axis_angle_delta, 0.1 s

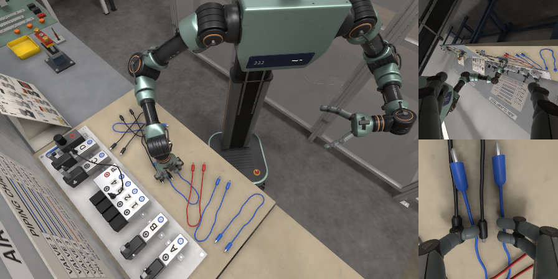R 332 -435 829, 5 6 -100, -53 85 3, 24, tips 0 -21 129, 12 20 131, -12 20 130. L 302 187 1064, -23 -91 -35, 93 -10 -36, 126, tips 0 75 145, 12 -74 147, -12 -74 147. Base. Camera 732 -329 1780, -50 8 -86, 11 99 2

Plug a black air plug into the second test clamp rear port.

right position: -0.6 0.8 -0.2; rotation: 0.58 0.81 -0.04 0.1; gripper: 2.5; thumb: 0.0 -0.1 0.0; index: 0.0 0.0 0.0; middle: 0.0 0.0 0.0
left position: 0.0 -0.1 0.0
base: 0.0 0.0 0.0
